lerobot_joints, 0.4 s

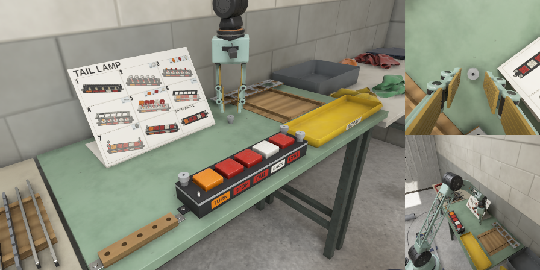R joints 25 33 104 0 43 61, 703 -321 66, 0 0 -100, 100 6 0, 48. Torso joints 25. Base. Camera 606 619 444, 19 -86 -46, -98 -19 -5
{"j1.pos": 25.5, "j2.pos": 33.2, "j3.pos": 104.1, "j4.pos": -0.1, "j5.pos": 42.6, "j6.pos": 61.2, "grip.pos": 27, "t1.pos": 25.4, "forward.pos": 0.0, "left.pos": 0.0, "turn_left.pos": 0.0}

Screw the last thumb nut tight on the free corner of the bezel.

{"j1.pos": 25.4, "j2.pos": 33.8, "j3.pos": 104.4, "j4.pos": -0.1, "j5.pos": 41.7, "j6.pos": 61.4, "grip.pos": 24, "t1.pos": 25.4, "forward.pos": 0.1, "left.pos": -0.1, "turn_left.pos": 0.0}
